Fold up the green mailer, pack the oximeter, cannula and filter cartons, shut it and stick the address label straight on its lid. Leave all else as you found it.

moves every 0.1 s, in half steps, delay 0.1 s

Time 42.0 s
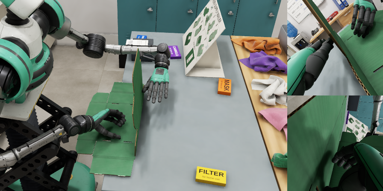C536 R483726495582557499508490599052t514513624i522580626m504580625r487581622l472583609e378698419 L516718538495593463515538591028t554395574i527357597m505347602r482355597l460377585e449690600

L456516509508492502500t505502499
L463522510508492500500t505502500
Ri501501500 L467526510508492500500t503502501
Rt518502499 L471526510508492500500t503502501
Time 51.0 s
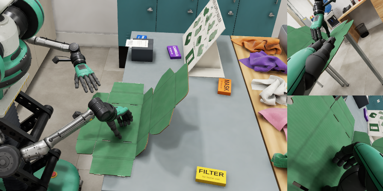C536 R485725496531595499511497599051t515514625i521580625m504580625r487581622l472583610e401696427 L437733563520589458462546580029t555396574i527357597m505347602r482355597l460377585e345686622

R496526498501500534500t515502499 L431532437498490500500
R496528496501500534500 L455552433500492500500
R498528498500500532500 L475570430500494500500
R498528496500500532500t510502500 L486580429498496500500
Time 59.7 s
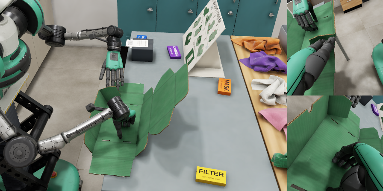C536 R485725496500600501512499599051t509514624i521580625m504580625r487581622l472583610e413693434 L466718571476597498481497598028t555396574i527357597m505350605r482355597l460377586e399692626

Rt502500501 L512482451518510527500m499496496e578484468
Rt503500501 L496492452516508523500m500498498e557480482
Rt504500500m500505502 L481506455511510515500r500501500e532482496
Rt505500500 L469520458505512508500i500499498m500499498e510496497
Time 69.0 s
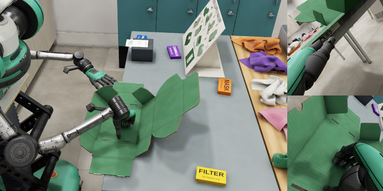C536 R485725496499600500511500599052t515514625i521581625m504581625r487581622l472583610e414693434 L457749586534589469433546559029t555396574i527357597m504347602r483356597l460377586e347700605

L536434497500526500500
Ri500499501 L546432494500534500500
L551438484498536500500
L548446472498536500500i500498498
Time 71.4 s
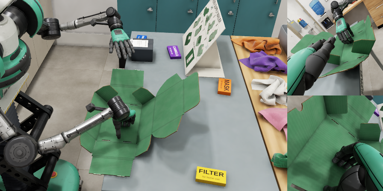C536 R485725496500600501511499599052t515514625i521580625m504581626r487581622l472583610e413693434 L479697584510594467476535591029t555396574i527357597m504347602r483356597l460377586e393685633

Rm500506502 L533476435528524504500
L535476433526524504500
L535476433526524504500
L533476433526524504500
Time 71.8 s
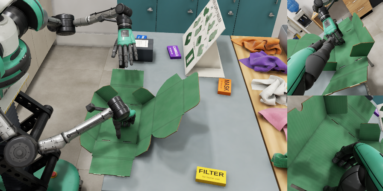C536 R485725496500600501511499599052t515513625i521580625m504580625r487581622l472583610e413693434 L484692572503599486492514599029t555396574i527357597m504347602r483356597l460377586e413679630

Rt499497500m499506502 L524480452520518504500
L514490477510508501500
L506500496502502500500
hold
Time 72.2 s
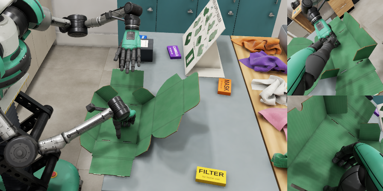C536 R485725496500600501511499599052t515514624i521580625m504581625r487581622l472583610e413693434 L489688563499600501505499600029t555396574i527357597m504347602r483356597l460377586e428675620

hold
Ri500501500 L506502498t504502501i500502502m500500501
Lt520521513i498511511m500507507r500502503
Lt521550532i496522520m500521517r502512512l502503504
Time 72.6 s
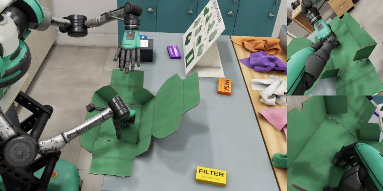C536 R485725496500600501511499599052t515513624i521580625m504581625r487581622l472583610e413693434 L488688563499600500505500600030t556397575i527357597m504346602r483356597l460377586e428675620

Lt497579545i495530522m500535519r503520516l506508509
Lt453592539i496522515m500535514r504525517l509514514
Lt442572521i498518509m500526508r503527514l509515513
Lt459541504m500514503l506510508
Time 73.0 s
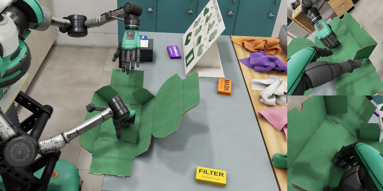C536 R485725496500600501511499599052t515513624i521580625m504581625r487581622l472583610e413693434 L489688563500600500505500600072t562470620i522387621m504380622r485374613l465385594e428675620

Lt478517497l503506504
hold
Lt495499500i500503501m500501500
L505504484t498492501i500510502m500507501r500507500l501504502
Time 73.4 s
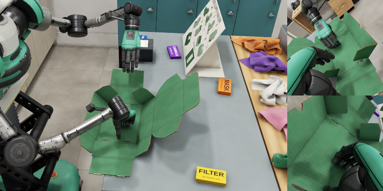C536 R485725496500600501511499599052t515513624i521580625m504581625r487581622l472583610e413693434 L489688563500600500505500600096t517511624i521394624m504393625r487393622l471396602e428675620

L503508462t500486501i500516501m500512500r500512500l501508504
L502510444t500487500m500512500r500511500
L501512440t500490500i500510500m500511500r500511500
L502512442t500489500i500510500m500512500r500511500l500505503
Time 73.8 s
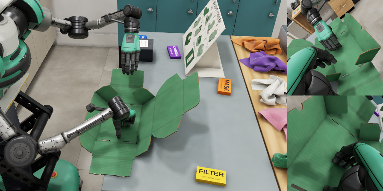C536 R485725496500600501511499599052t515513624i521580625m504581625r487581622l472583610e413693434 L488689556499600500505500600077t515498625i521409626m504404625r487403622l472403606e429677617

L502512444t500493500i500512500m500512500r500511500l500510503
L502512448t500495500i500505500m500512500r500511500l500512503
L502516450t500496500i500504500m500505500r500505500
L502520454i500502500m500504500r500505500l500506500
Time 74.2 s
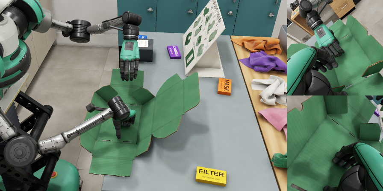C536 R485725496500600501511499599052t515513624i521580625m504581625r487581622l472583610e413693434 L488692545499600500505500600055t515489625i521420625m504418625r487416622l472413609e432679612

L501524456t500497500r500503500l500504500
L501530458t500501500i500501500m499501500
L501536462t500492499i500505499m500503499
L502540468t500498500i500501500m500501500
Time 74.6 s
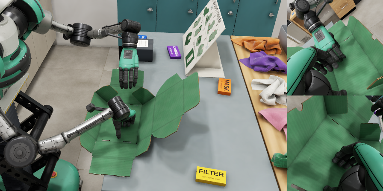C536 R485725496500600501511499599052t515513624i521580625m504581625r487581622l472583610e413693434 L487696535499600500505500600049t515486625i521422626m504422625r487421622l472419609e434681607

L502544474t500493499i500503500m500502500
L503548482t500502500i500497500m500499500
L503556490i500498500m500499500
L504560496
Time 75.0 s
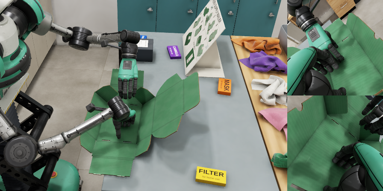C536 R485725496500600501511499599052t515513624i521580625m504581625r487581622l472583610e413693434 L487705530499600500505500600042t515481624i521425625m504423625r487422622l472419609e433684604

L506562498
L504560500
L504552500
L504544500
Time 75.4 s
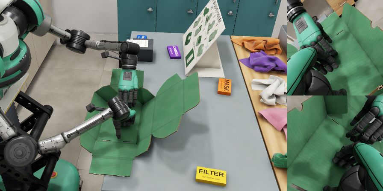C536 R485725496500600501511499599052t515513624i521580625m504581625r487581622l472583610e413693434 L487717529499600500505500600046t515484624i521422625m504422625r487422622l472419609e430688604

L504540498
L504530498
hold
hold
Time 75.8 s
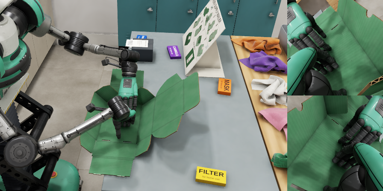C536 R485725496500600501511499599052t515513624i521580625m504581625r487581622l472583610e413693434 L487725529500600500505500600046t515484624i521422625m504422625r487422622l472419609e428690603

L504504500
Rt500498501 L504508500
Rm500505503 L504512500
L504518500
L504520500
Rt500497500
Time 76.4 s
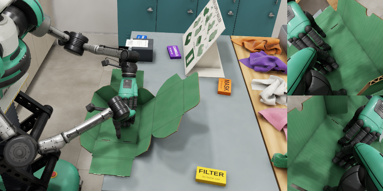C536 R485725496500600501511499599052t515514625i521581625m504581626r487581622l472583610e413693434 L487725529500600500505500600047t516484624i521423625m504422625r487422622l472419609e428690603

L502522500t499500501
Rm500505502
hold
hold
R502472498
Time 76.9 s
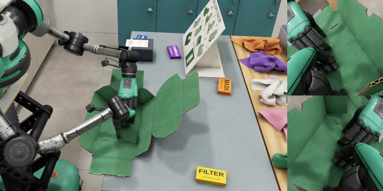C536 R485725496500600501511499599052t515513624i521581625m504581626r487581622l472583610e413693434 L487725529500600501505499600047t515484624i521423625m504422625r487422622l472419609e428690603

R498438496 L504524502
R498408498502500502500t500501500m500500499 Li500498501m499500501
R491406491504502502500m500496498 L500522504t497499500
R478424470506508500500m500496498 L500520504
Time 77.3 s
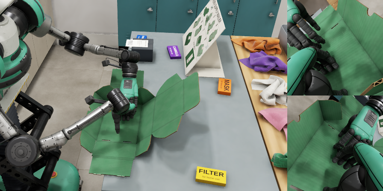C536 R484714495498600501511499599056t515511625i521581625m504585627r487581622l472583610e416690432 L487725529500600501505499600047t517485625i521423625m504422625r487422622l472419609e428690603

R459452443508512499500m500497499 L500520502498500500500
R444476422512516499500 Lt496499500i500498500
R435486413514518497500
R433492409514520497500 Li500497500
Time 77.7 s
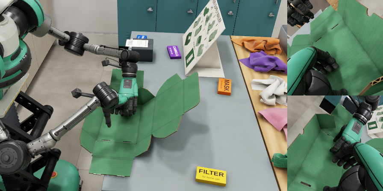C536 R476702485500600507519493598053t515513625i521581625m504581625r487581622l472583610e407689422 L487725529500600500505500600047t517485625i521423626m504422626r487422622l472419609e428690603

R433494409512520499500 Lt495498500m500499500
R433494409512518499500e376486453
R437494417512516499500e384492475
R462498447508512501500e427496490
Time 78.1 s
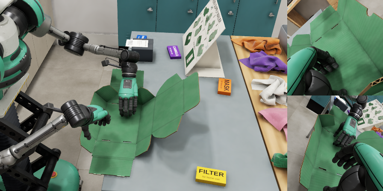C536 R461700466505599516533483593053t515513625i521581625m504581625r487581622l472583610e382687409 L487725529500600500505500600047t516485625i521422626m504422625r487422622l472419609e428690603

R488500479 Li501499499m501499500
Lt495498499
L502522502
Li500501500
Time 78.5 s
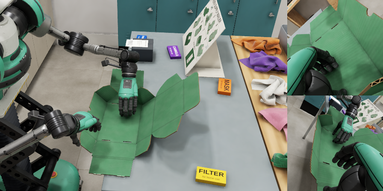C536 R456699459506598520538479590053t515513625i521581625m504581625r487581622l472583610e372687408 L487725529500600501505499600048t516484624i521421625m504422625r487422622l472419609e428690603

R502502500 Lt496497500i499500501
R504504500 Lt498492499i499503500m500501500
R506504502 Lt499487499i499506500m500503500
Lt500484498i499507499
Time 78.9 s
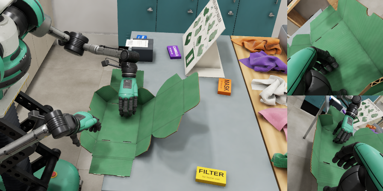C536 R456699459506598520538480590053t515513625i521581625m504581625r487581622l472583610e372687408 L487725529500600500505500600048t516485624i521421625m504422625r487422622l472419609e428690603

R504502500 Lt500486499
Lt499488499i500505500
Lt499493499i500501500
Rt505503500i500504500 Li500499500
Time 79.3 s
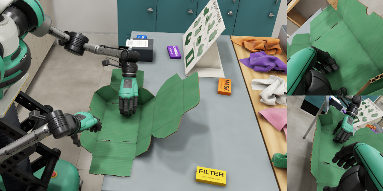C536 R456699460506598519538480590053t515513625i521581625m504581625r487581622l472583610e373687408 L487725530500600501505499600041t517482624i520428624m504424625r487422622l472419609e428690604

Rt530518498i501516499m500512502r500505500l500501499
Rt550541486i503537492m500538499r499517500l497508497 Lt498494500i500498501
Rt549561468i504549481m500558487r497540494l493521492
Rt521570455i505544475m501556477r496553480l490531484
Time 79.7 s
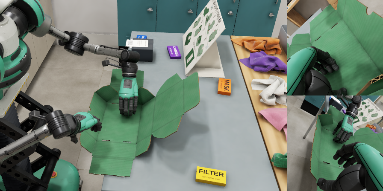C536 R456699459506598520538480590053t543528623i522597624m504594628r487586622l472585609e373687408 L487725529500600501505499600041t517483624i521428624m504425624r487422622l472419609e428690603

Rt489557460m501536478r496545477l492526484
Rt487531477i502511489m500515488l495517487
Rt487512492i500505494m500506494r499510491
Rt495504498i500503497l498505494
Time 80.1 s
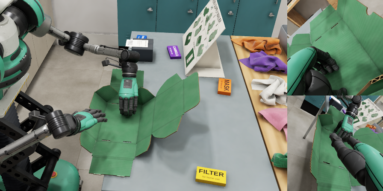C536 R456699459506598520538480590030t560600576i527640600m505651605r483642601l462617592e373687408 L487725529500600501505499600041t517483624i520428625m504425625r487422622l472419609e428690603

R482514495500502500500t496502500m500502498r500501498 Lt498495499i500497500m500499500
R445534490502504498500r500501498l499503496 Lt498497500i500496500
R417548488504508498500r500500499 Lm500498500
R409552487502508498500t501500500 Lt498498501i500496501
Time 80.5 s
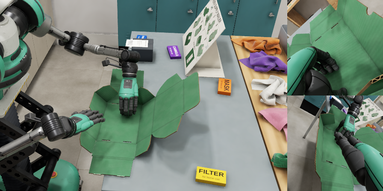C536 R451703459507598520539479590030t556604575i527644597m504653602r482645598l460622586e365688410 L487725529500600501505499600041t517483624i521428624m504425624r487422622l472419609e428690603

R409556485502508498500 Li500496501
R411558487502510498500 Lt498499500
R425564490502510500500t499500500
R450574496500512500500t498501500
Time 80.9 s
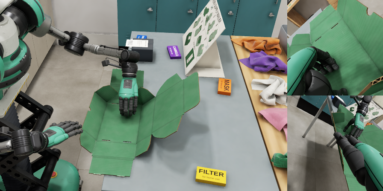C536 R432714456511597522545476586030t557603574i527644597m504653602r482645597l460623585e338691424 L487725529500600501505499600044t517484624i520426625m504423625r487422622l472419609e428690603

R482576499500510500500 L500520500
R512568501498508502500t500501500
R536552499498506502500t500500499
R550534498498502502500t501500500
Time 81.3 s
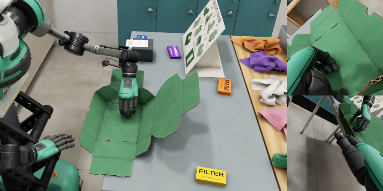C536 R426729455513597521551476583030t556604574i527644597m504653602r482645597l460623585e329691433 L487725529500600500505500600044t517484624i520426625m504423625r487422622l472419609e428690603

R556516494496498502500t499500500 Lm500499501
R555498490494494502500
R553482488494490502500
R549466490494486504500t498501500r500499501
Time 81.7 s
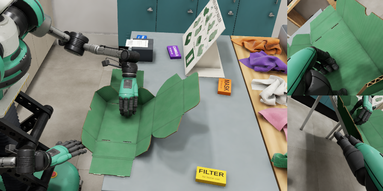C536 R436733454511598518550479584030t557603574i527644597m504653602r483645597l460623585e339695427 L487725529500600500505500600044t517484624i520426625m504423625r487422622l472419609e428690603

R548458494495486510500t498501500r499499501
R546456502493486515500r499500501e585494457
R543458511493488519500t501500500
R540460519492488525500t501500500r498502498
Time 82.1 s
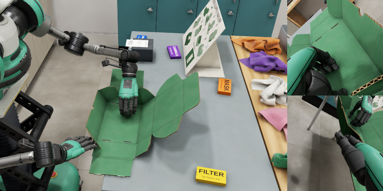C536 R446725453502599514542486590029t555604574i527644597m504653602r483642600l460623585e356694417 L487725529500600500505500600044t517484624i520426625m504423625r487422622l472419609e428690603

R536464527492490531500r499502498
R539468533491490533500t501500500m500503497r500501498
R537472537489492533500
R531478542489492533500m499504496
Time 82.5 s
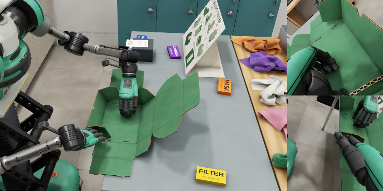C536 R452718458480598507536500593028t556604574i527644597m505651604r482645598l460623585e378691412 L487725529500600500505500600044t517484624i520426625m504423625r487422622l472419609e428690603

R517486545488492529500t499500500
R504496548488492525500m500499500e561492515
R492510547491490517500t499500500m500500499e538484501
R481526544497488508500i501501499m500499500e515486493
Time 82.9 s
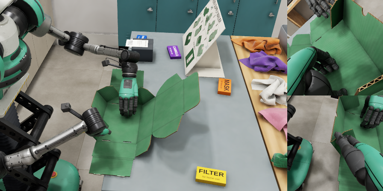C536 R455714467459591496528516595030t556604574i526643598m504655601r482645597l460623585e396690416 L487725529500600500505500600044t517484624i520426625m504423625r487422622l472419609e428690603

R482528531500490504500i501501499m500500501e502494498
R491516515
Ri501501499m500499501
Rm500500499
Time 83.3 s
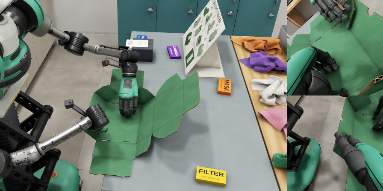C536 R451718473456589492521519596030t556604574i527644596m504654601r482645597l460623585e398688416 L487725529500600500505500600044t517484624i520426625m504423625r487422622l472419609e428690603

Ri500499500m500502498
R502502500i500499500m500501498
Ri500499501
Ri500499501m500500499
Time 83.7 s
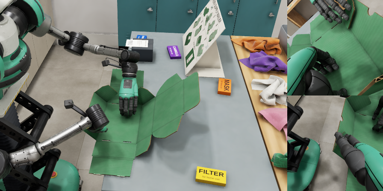C536 R451718474456589493521518596030t556604574i527644596m504653603r482645597l460623585e398688416 L487725529500600500505500600044t517484624i520426625m504423625r487422622l472419609e428690603

Ri500499501m501501498
Rm501502497
Rm501502496
R504500496m501502496
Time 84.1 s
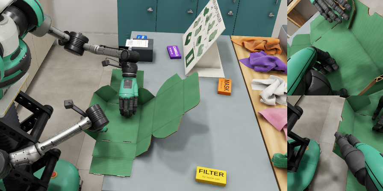C536 R451718474456590493521518596029t556604574i527643596m504652604r482645597l460623585e398688416 L487725529500600500505500600044t517484624i520426625m504423625r487422622l472419609e428690603

R516484477502504496500m501502495
R532468451503508488500
R531472439508508479500m500501496
R521490438512506473500m499500500
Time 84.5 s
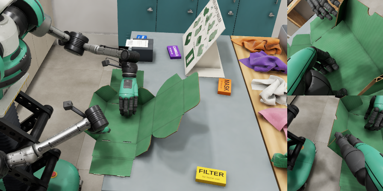C536 R456714467461592496526515595029t556604574i527643596m505653601r482645597l460623585e397686413 L487725529500600500505500600044t517484624i520426625m504423625r487422622l472419609e428690603

R523510440514504471500m499498504
R535522439514506471500
R554534440512508471500m500500501
R565542439510510473500
